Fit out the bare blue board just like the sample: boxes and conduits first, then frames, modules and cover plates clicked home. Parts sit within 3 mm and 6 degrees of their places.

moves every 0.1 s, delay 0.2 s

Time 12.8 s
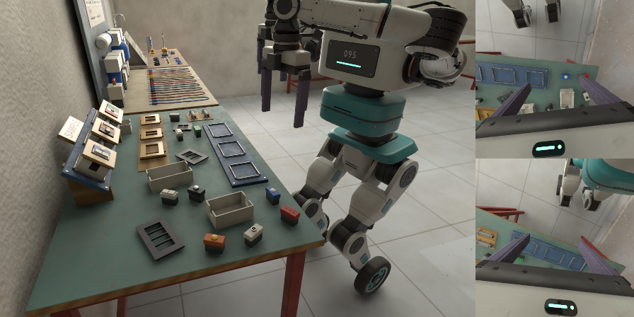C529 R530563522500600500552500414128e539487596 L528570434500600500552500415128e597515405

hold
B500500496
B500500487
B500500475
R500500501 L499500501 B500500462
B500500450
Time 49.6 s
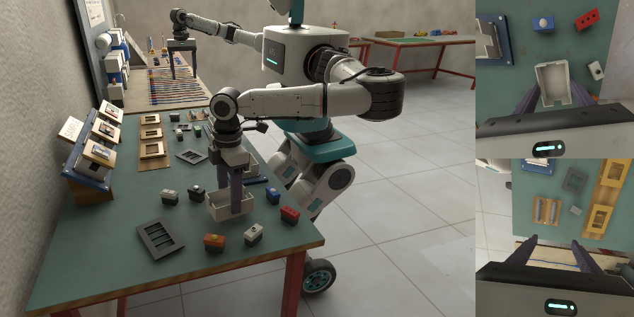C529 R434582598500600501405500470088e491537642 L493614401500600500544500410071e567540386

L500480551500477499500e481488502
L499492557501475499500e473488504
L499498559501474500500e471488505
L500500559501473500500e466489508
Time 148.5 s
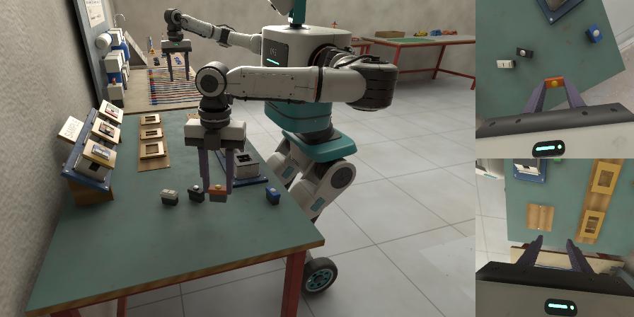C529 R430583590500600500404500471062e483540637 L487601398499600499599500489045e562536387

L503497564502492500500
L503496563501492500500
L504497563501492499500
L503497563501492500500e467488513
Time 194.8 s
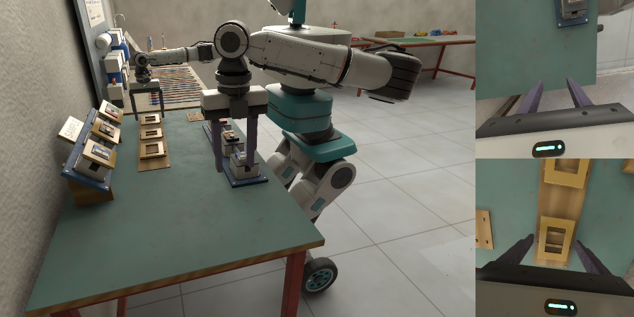C529 R394623569500600500404500471108e461554603 L498583391500600500596500529062e571532387

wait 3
R500499500500500500460
R500499500500500500460
R500500500500500500460
hold
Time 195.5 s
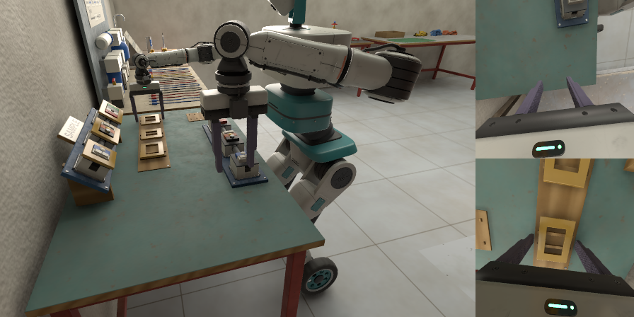C529 R394624569500600500404500471108e461554603 L498583391500600500596500529062e571532387

R500500500500500500460
R500500500500500500490
R500496500500500500490
R501488500500500500490
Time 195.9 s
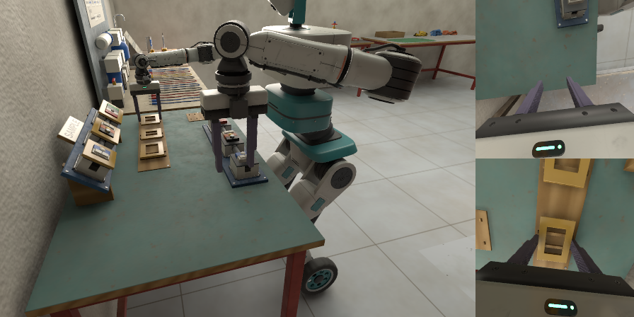C529 R394624569500600500404500471083e461554603 L498583391500600500596500529062e571532387

R505475496
R513464489
R524464481
R535474473
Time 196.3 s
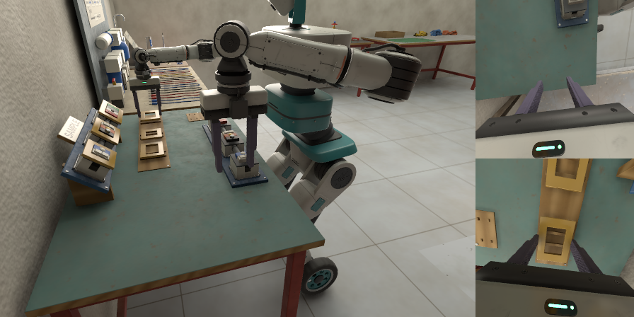C529 R395618568500600500404500471083e461552604 L497583391500600500596500529062e571532387

R542485467
R545492464
R546496463
R546498463
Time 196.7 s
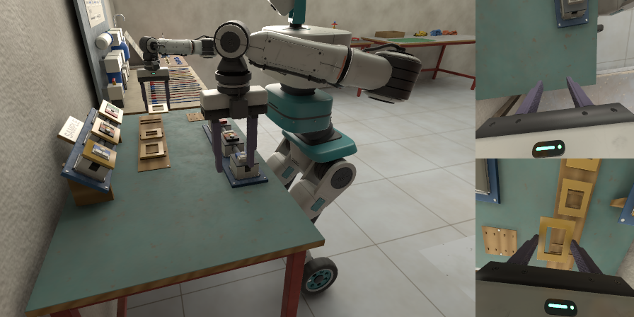C529 R411606555499600501404499471083e463549609 L498583391500600500596500529062e571532387

R546498463
R546497463
R546497463
R546497464
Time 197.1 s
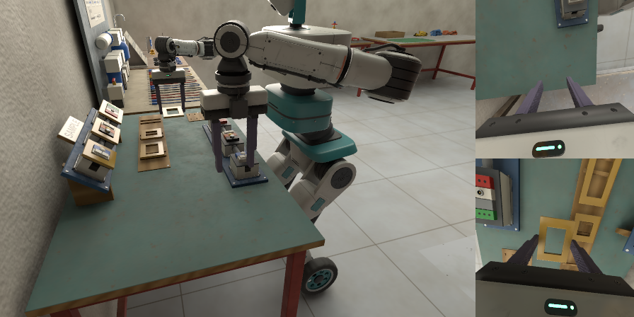C529 R431604539499600501404499471083e462550607 L498583391500600500596500529062e571532387

R545497464e492494476
R545497464e492489474
R545496463e492491468
R545496463 Le501500500
